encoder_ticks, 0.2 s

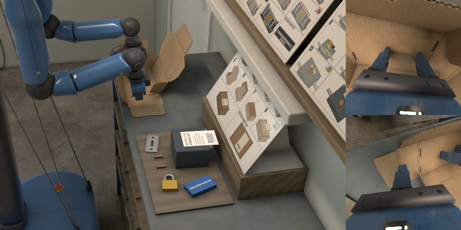R joints -8 -5 109 19 -93 13, 427 -94 53, 13 35 -93, 2 93 36, 0. L joints -16 2 97 -2 -92 15, 461 113 16, 13 0 -99, 2 100 0, 66. Torso joints 769. Base. Camera 160 -1668 1124, 20 79 -59, 97 -22 3
1961,1995,3283,2269,986,2198,0,1866,2069,3155,2026,1002,2213,66,769,0,0,2048

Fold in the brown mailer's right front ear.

1920,1928,3355,2203,961,2225,0,1866,2069,3132,2024,1026,2214,66,768,0,0,2048
